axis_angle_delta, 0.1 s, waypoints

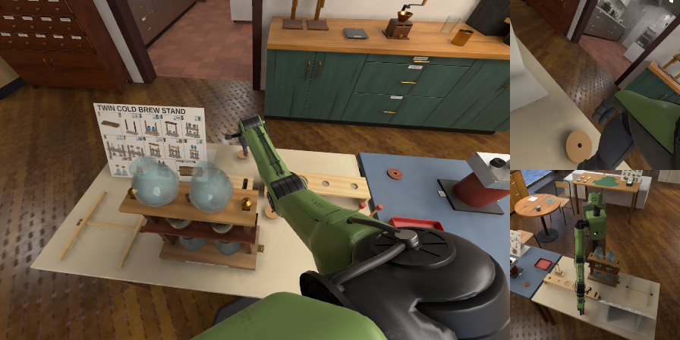R 704 -251 55, -1 0 -100, 97 -23 -1, 72, tips 15 3 124, 24 90 125, 7 90 126, -10 40 66. Base. Head -25 52. Camera 118 -32 685, 56 -26 -79, -42 -91 0

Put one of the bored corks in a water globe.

position: 0.0 0.5 -1.3; rotation: 0.23 -0.68 0.70 0.2; gripper: 7.2; thumb: -0.1 0.0 0.0; index: 0.0 0.0 0.0; middle: 0.0 0.0 0.0; ring: 0.0 0.0 0.0
base: 0.0 0.0 0.0
